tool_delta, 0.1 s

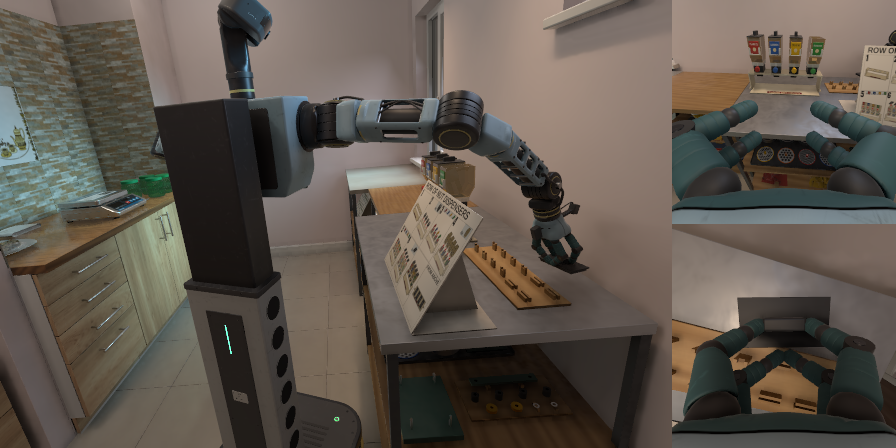R 551 420 860, 32 94 9, 28 0 -96, 38, tips 19 -26 130, 19 28 131, -19 6 125, -19 -6 125. L -130 246 1367, 99 14 7, 7 0 -100, 48, tips 19 32 115, 19 -32 115, -19 -32 115, -19 32 115. Base. Camera 494, -3 30 95, 100 9 0

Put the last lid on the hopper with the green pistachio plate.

R513450452507501480485t500519494i500471490m500495498r500506497 L500500500500500500499t500501501i500500499m500500500r500500500 B500500500
